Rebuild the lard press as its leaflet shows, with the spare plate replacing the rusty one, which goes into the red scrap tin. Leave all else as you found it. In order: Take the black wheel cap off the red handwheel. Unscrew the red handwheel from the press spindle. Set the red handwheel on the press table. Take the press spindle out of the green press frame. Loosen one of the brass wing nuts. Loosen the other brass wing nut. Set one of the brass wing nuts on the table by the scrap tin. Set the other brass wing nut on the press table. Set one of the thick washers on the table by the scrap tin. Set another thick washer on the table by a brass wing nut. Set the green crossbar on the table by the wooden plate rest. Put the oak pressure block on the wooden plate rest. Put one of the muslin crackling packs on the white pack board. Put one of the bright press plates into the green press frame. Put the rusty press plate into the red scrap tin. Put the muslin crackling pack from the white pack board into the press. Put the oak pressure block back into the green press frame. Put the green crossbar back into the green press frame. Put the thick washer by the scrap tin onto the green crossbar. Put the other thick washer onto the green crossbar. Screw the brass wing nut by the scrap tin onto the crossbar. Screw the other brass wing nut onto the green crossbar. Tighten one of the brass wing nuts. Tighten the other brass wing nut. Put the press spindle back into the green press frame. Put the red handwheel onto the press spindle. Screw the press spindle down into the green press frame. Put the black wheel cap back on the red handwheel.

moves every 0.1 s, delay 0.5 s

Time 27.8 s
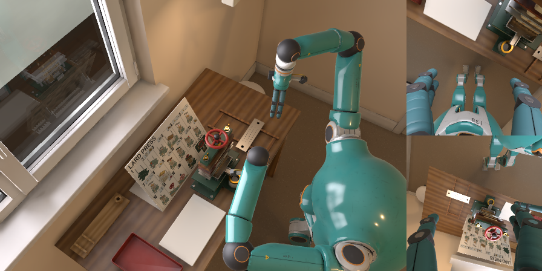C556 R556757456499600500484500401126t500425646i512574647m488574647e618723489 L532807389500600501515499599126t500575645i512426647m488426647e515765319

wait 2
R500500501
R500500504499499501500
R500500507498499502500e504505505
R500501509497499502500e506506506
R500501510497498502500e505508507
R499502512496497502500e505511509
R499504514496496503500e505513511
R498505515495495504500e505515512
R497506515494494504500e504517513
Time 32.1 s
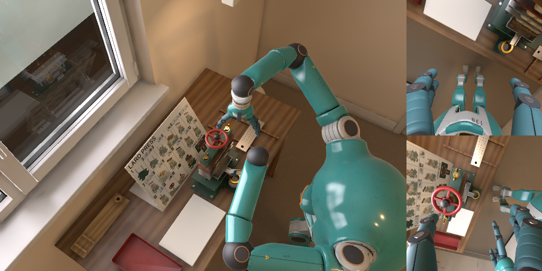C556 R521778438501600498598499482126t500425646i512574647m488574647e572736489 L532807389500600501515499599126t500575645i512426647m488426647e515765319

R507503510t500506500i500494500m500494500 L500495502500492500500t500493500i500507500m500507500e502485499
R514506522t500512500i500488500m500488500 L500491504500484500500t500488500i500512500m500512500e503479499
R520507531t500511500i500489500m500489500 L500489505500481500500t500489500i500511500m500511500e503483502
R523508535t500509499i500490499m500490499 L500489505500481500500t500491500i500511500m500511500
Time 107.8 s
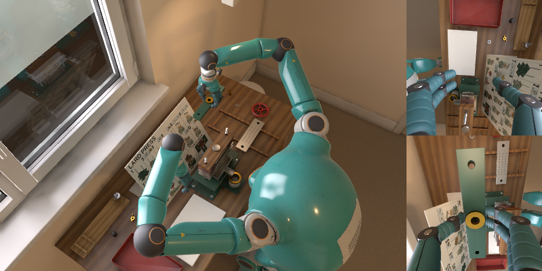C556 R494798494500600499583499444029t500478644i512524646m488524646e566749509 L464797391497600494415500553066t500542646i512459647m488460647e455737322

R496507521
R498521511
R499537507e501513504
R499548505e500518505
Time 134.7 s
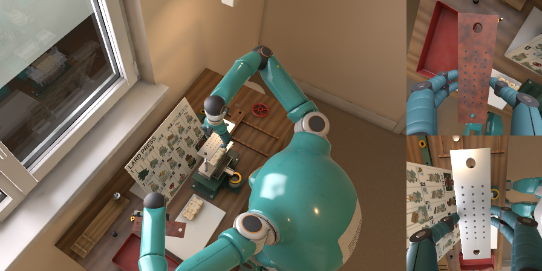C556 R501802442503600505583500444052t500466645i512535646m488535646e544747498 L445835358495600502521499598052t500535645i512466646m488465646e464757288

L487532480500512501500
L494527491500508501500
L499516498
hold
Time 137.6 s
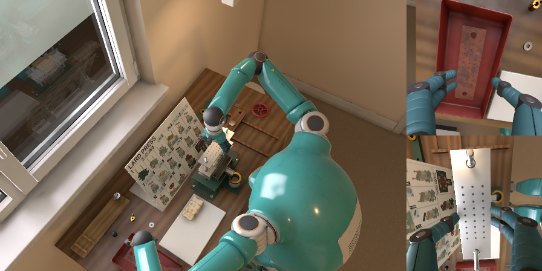C556 R501817442505600506583499445052t500466645i512535646m488535646e541755498 L437857343493600503534499594063t500540645i512461646m488460646e466760284

L520499526500482499500e485504520
L519498526500482500500
L520498526500481500500
L520497526500481500500
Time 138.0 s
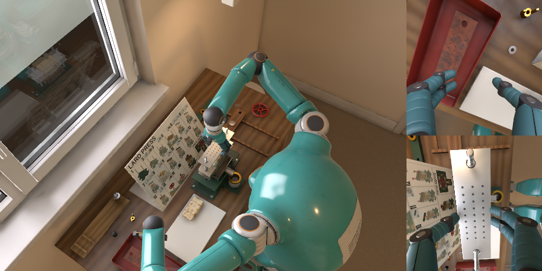C556 R501817441505600506583499445052t500466645i512535646m488535646e541755498 L446855355494600502507499600065t500542645i512459646m488460646e460761291

R500500500 L521498526500481499500
L521498526500482499500
L520497527500482500500
L520497526499482500500
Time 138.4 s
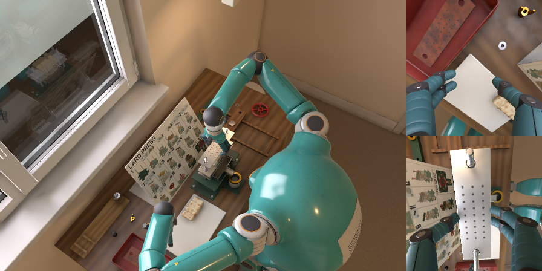C556 R501817442505600506583499445052t500466645i512535646m488535646e541755498 L454854366494600500480499598066t500542645i512459646m488460646e454763301

L520498526499481500500e490503535
Re501496500 L520500526500481500500e493503537
L520501526500482501500
L519505525500482501500
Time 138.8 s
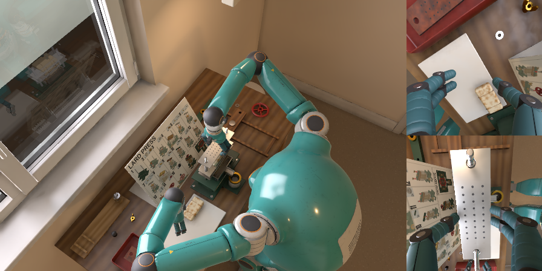C556 R501817442505600506583499445052t500466645i512535646m488535646e541755498 L463853377495600498454499589066t500542645i512459646m488460646e448767314

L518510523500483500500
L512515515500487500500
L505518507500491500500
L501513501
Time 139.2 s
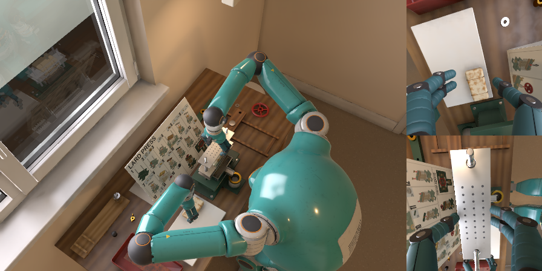C556 R501817442505600506583499445052t500466645i512535646m488535646e541754498 L472852389496600496431500572066t500542645i512459646m488460646e444769330

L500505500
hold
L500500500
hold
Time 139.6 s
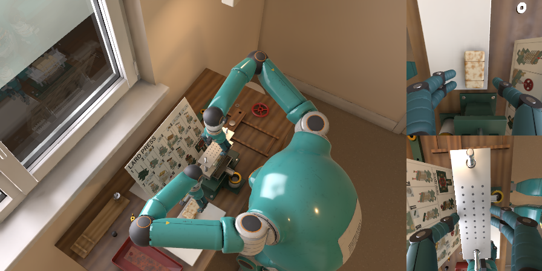C556 R501817442505600506583499445052t500466645i512535646m488535646e541754498 L478857397497600495417500556066t500542645i512459646m488460646e444775340

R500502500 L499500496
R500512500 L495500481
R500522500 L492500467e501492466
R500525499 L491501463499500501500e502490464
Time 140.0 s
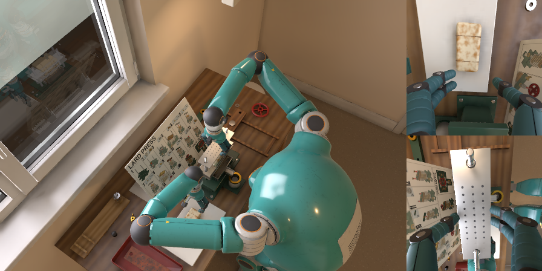C556 R501817442505600506583499445052t500466645i512535646m488535646e541754498 L478859397497600495416500554066t500542645i512459646m488460646e444776340

R500522499 L492500468
R500517500 L496500482
R500513500t500517496i500485497m500486497
R500507501t500505499i500496499m500496499 L500500500
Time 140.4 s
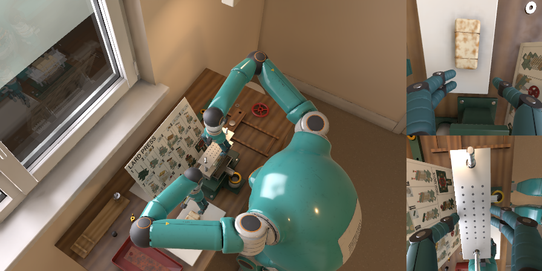C556 R501820442505600506583499445052t500466645i512535646m488535646e540757498 L476859392497600495416500554066t500542645i512459646m488460646e444774332

R500501501t500499500i500501500m500501500
R500499500t500498500i500502500m500502500
R500496500t500497500i500503500m500503500
R500486500t500496500i500504500m500504500
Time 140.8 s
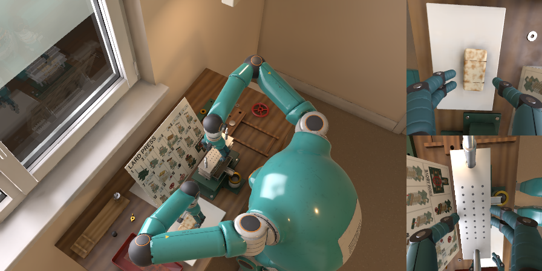C556 R501829442505600506583499445052t500465645i512535646m488535646e539761499 L474860381496600494416500554066t500542645i512459646m488460646e445772324

R500473501t500495500i500504500m500504500
R500462500
R500456500
R500455500
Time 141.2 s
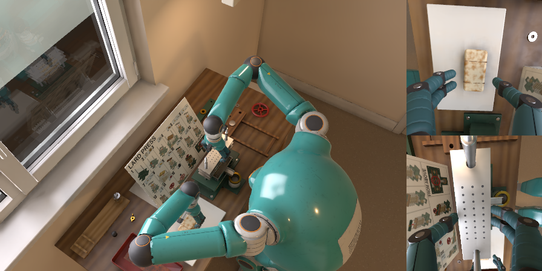C556 R501830442505600506583499445056t500463645i512536646m488537646e539761499 L474860381496600494416500554066t500542645i512459646m488460646e445772324

R500459502e507476495
R503468508e512483502
R507477518e519490509
R511485533499500501500
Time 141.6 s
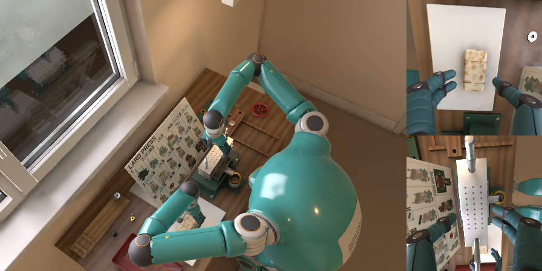C556 R501817442505600506583499445065t500458645i512540646m488541646e541754498 L474860381496600494416500554066t500542645i512459646m488460646e445772324

R515492544i500501500m500501500
R517499549
R517506549499500500500
R516517546
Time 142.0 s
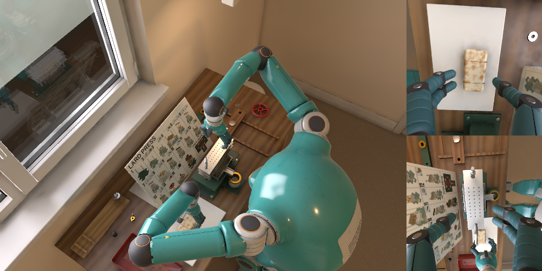C556 R502801444505600506583499445066t500458645i512541646m488541646e547746499 L474859381496600494416500554066t500542645i512459646m488460646e445772324

R515525542499500501500
R514533538
R512539534
R511542530499500501500e526514506
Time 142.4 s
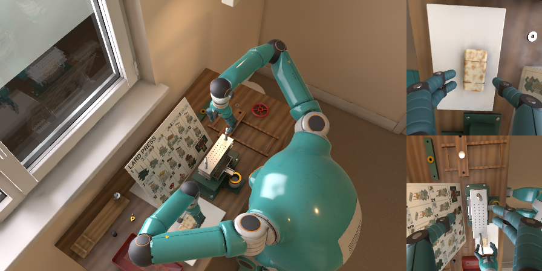C556 R508798463504600504583499445066t500458645i512541646m488541646e565749509 L474860381496600494416500554066t500542645i512459646m488460646e445772324

R510543529e522512504
R510543529e520512504
R510543529499501501500
R510544528
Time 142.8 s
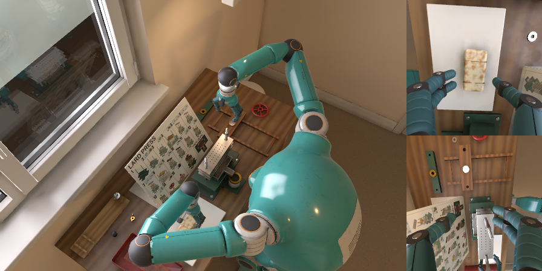C556 R515810481503600503583499445066t500458645i512541646m488542646e580756514 L474860381496600494416500554066t500542645i512459646m488460646e445772324

R510545527499500501500
R509545525
R508545522500500501500
R505540514500500501500
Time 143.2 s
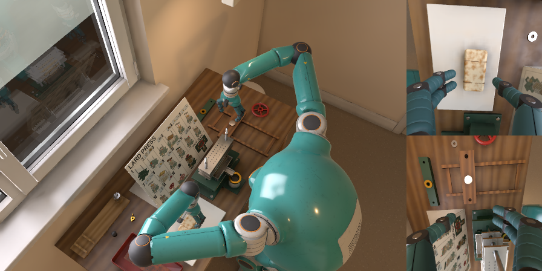C556 R519829494502600502583499445066t500458645i512541646m488542646e589762516 L474859381496600494416500554066t500542645i512459646m488460646e445772324

R502531507500500501500
R501516502
R500505500e498498500
hold
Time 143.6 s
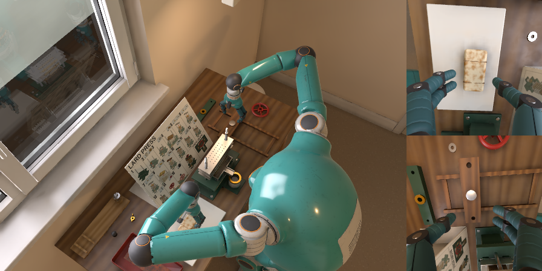C556 R523849505501600500583499444066t500458645i512541646m488542646e592769517 L474860381496600494416500554066t500542645i512459646m488460646e445772324

hold
R500508500 L500511500
R499517500 L499522500
R499522500 L500525500500501499500
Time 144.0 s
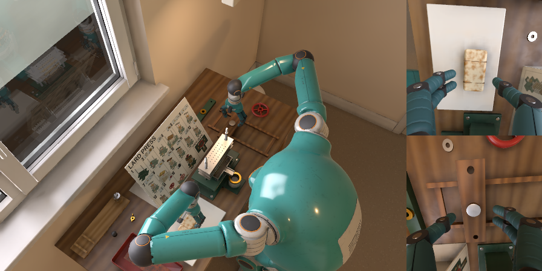C556 R524860508500600500583500445066t500458645i512541646m488542646e592772517 L474860381496600494416500554066t500542645i512459646m488460646e445772324

R499521500 L500521500
R500515500 L500514500
R500508500500500501500 L500507500
L500503500
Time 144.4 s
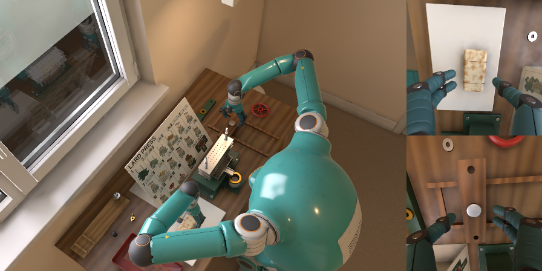C556 R524862508500600500583500445066t500458645i512541646m488542646e590773517 L474863381496600494416500554066t500542645i512459646m488460646e445775325

hold
hold
Rt500504500i500496500m500496500 Lt500496500i500504500m500504500
Rt500505500i500495500m500495500 Lt500495500i500505500m500505500
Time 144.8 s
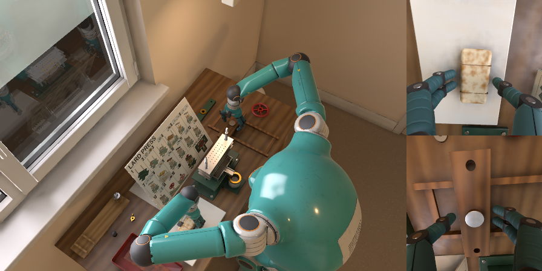C556 R524870508500600500583500445066t500458645i512541646m488542646e589776517 L474870381497600494416500555066t500542645i512459646m488460646e445780326

Rt500505500i500495500m500495500 Lt500495500i500505500
Rt500505500i500495500m500495500 Lt500495500i500505500m500505500
Rt500505500i500495500m500495500 Lt500495500i500505500m500505500
Rt500505500i500495500m500495500 Lt500495500i500505500
Rt500503500i500497500m500497500 Lt500499500i500505500m500505500
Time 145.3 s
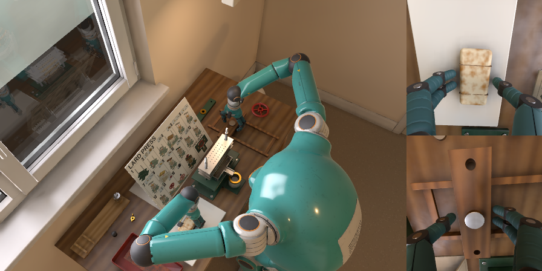C556 R524870508500600500583500445063t500459645i512540646m488540646e589777517 L474871381497600494416501555063t500540645i512461646m488460646e445780326

Rt500512498i500491499m500491499 Lt500501500i500500501m500504501
Rt500521495i500484497m500484497 Li500499500m500504501
Rt500524493i500481496m500481496 Lm500504501
Rt500525492i500480495m500480495 Lm500505500
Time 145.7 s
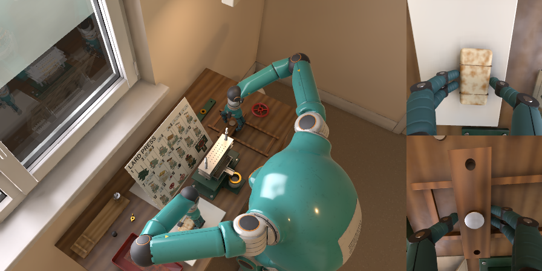C556 R524870508500600500583500445053t500465645i512535647m488535646e589776517 L474871381497600494416501555052t500534645i512467646m488464646e445780326

L499501500
Rt500524493i500480495m500480495 Lm500505500
Lt500491499i500507499m500506499
Lt500482496i500514497m500513497
Lt500475493i500519496m500519495
Lm500519495
R500497500 Lt500476493i500519496m500521495
R500492500 L500500500
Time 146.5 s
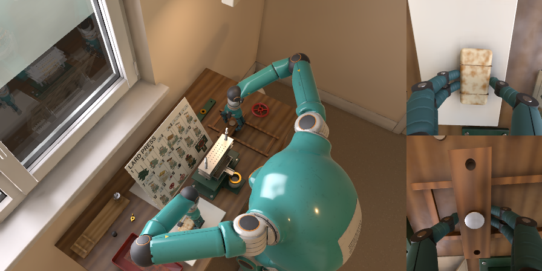C556 R524870508500600500583500445050t500467645i512534646m488534646e589777517 L474871381497600494416501555051t500535645i512467647m488468647e445780325

R502477500 L500497500i500519495
R505462501 L500491501
R507451503 L502475504
R510448503 L504459508e500474503
R511446503 L506449513500499500500e500468506
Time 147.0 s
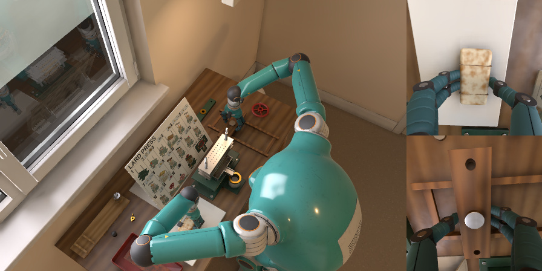C556 R524869508500600500583500445050t500467645i512534646m488534646e589776517 L474871381497600494416501555046t500532645i512469646m488469646e445780325

R512448503 L508448517e501471511
R512447503 L510447519e502471515
R512447503 L510447520
R512447504500500499500 L510447521
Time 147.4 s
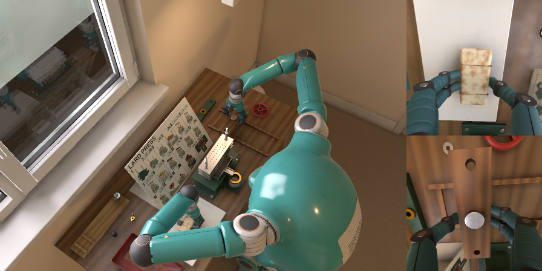C556 R526856509499600500583501445050t500467645i512534646m488534646e595769517 L474866381497600494416500555046t500532645i512469646m488469646e445777325

R511447504 L510447521
R511447503 L510447520
R511449503 L509448520e509472516
R510457503 L509449520501499499500e510472515
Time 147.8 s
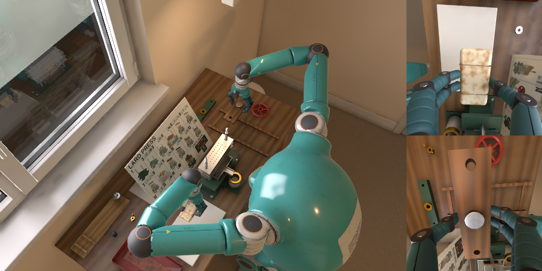C556 R532829510499600500583501445050t500467645i512534646m488534646e606758513 L478841389496600494416500554046t500532645i512469646m488469646e445761331

R508466502 L509451519e511475517
R504481501 L508462516500500500500
L508476516
L511489524
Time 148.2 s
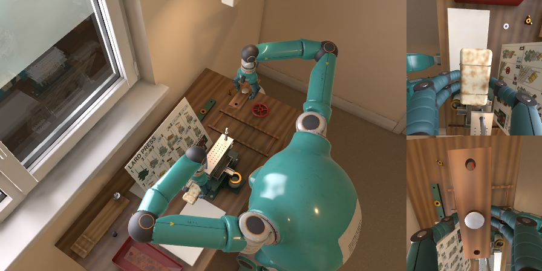C556 R537806511499600500583501445050t500467645i512534646m488534646e611754511 L482818398496600494416500554046t500532645i512469646m488469646e448749338

L515496534
R500500501500501500500 L520500543
L523501548
L525504551501499500500
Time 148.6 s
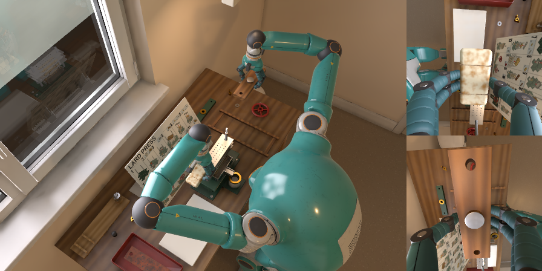C556 R540794512499600500583500445050t500467645i512534646m488534646e612752510 L486799406497600495416500553046t500532645i512469646m488469646e452741345

L524507549e524502549
L519513539e519504536
L512520527e513508526
L505531513
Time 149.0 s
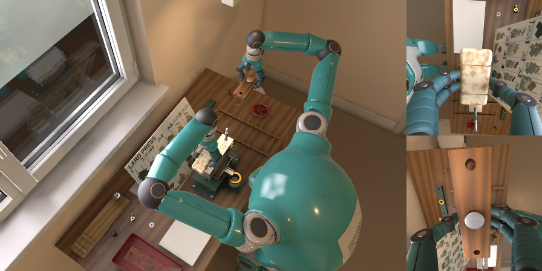C556 R539795512500600500583500444050t500467645i512534646m488534646e612752510 L493797422497600494416501553046t500532645i512469646m488469646e457740365

L501541503
L500541500
L500535500
L500520499
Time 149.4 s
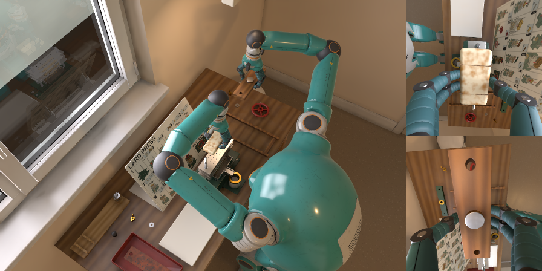C556 R539795512500600500583500444050t500467645i512534646m488534646e612752510 L502801441497600495415501553046t500532645i512469646m488469646e465742382

L500506499
hold
hold
L500506501498501500500
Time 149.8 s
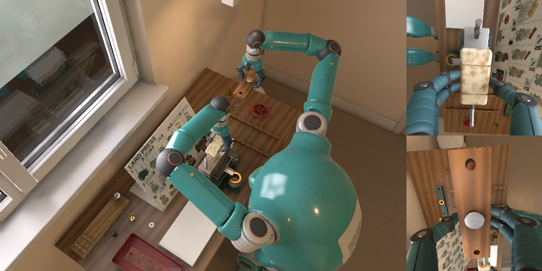C556 R539795512500600500583500444050t500467645i512534646m488534646e612752510 L503818443497600495415501553046t500532645i512469646m488469646e464750385

L501513501497501500500
L501514501
L500511500t500481495i500514497m500515497
L500506499t500494499i500505499m500505499
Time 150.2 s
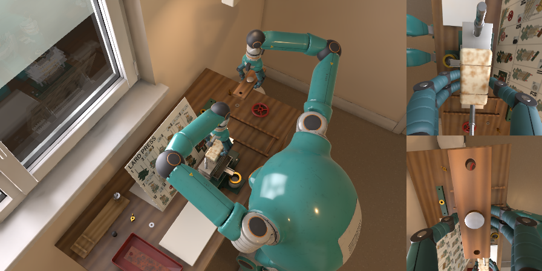C556 R539795512500600500583500444050t500467645i512534646m488534646e612752510 L503821443498600495415500553046t500532645i512469646m488469646e463751385

Lt500501500i500499500m500499500
L500501500t500502500i500498500m500498500
L499498500t500503500i500497500m500497500
L500489500t500504500i500496500m500496500
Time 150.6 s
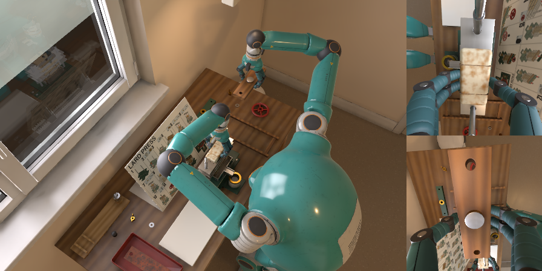C556 R539795512500600500583500444050t500467645i512534646m488534646e612752510 L503827443498600493416502553046t500532645i512469646m488469646e464754387

L500478500t500505500i500495500m500494500
L500467500t500503500m500496500
R499499497 L500461500
R492499485 L500460500m500499500
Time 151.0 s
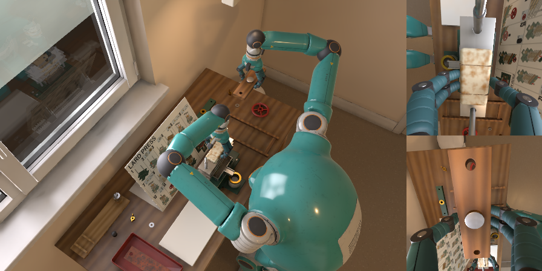C556 R539795512500600500583500444050t500467645i512534646m488534646e612752510 L503827443498600493416502553052t500535645i512467646m488467647e464754387

R484498471 L500463499
R478497460e474496505 L494470494
R475497454e467494505 L486478488
R474497451e462496505 L476486478500500499500
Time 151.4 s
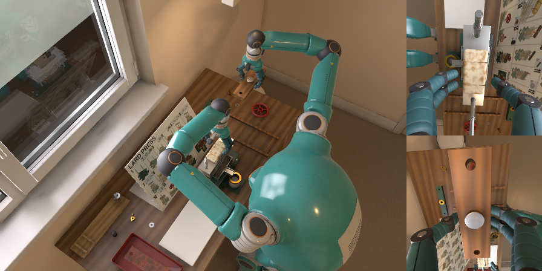C556 R539795512500600500583500444050t500467645i512534646m488534646e612752510 L503814443497600493415502553060t500539645i512462646m488462647e465748385

R473497451e458495503 L466492470
R473497452 L461499466501501499500
R474497452 L461500466
R474497451 L466502470
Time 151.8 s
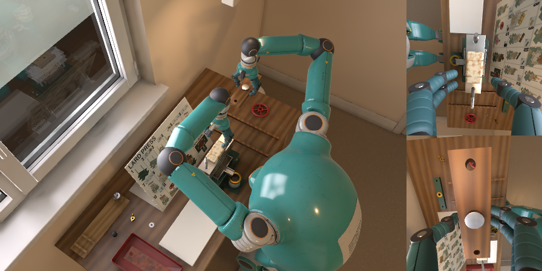C556 R531794496500600500583500444050t500467645i512534646m488534646e601751512 L500800440497600493416502554060t500539645i512462646m488462647e464742381

R474497452 L473503476500500500500
R474498452e451490484 L478509481
R475500453 L480517482500500500500e493506477
R476504456499500501500 L477526479501500500500
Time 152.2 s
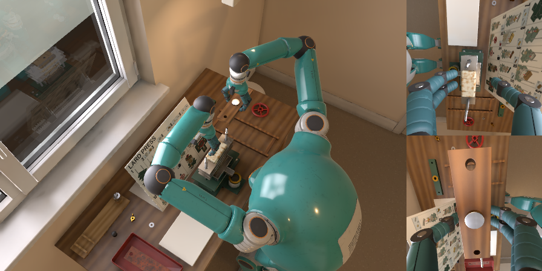C556 R519793475500600500583500444050t500467645i512534646m488534646e581749512 L484799426498600495416502554060t500539645i512462646m488462647e455743362

R479510462 L473532476
R487516476 L470535474501500500500
R495519490 L470535474
R499513498 L471535474501500500500
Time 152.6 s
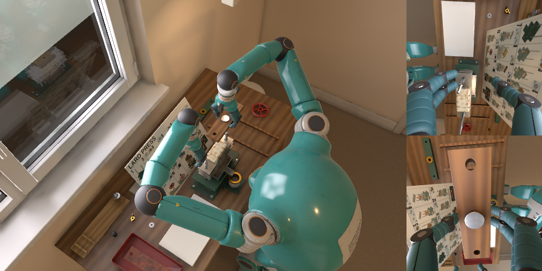C556 R508792454500600500583500444050t500467645i512534646m488534646e560745506 L474803417498600495416502554060t500539645i512462646m488462647e451745351

L471535474
L470535473501501499500
L470535473
L470536474501500500500
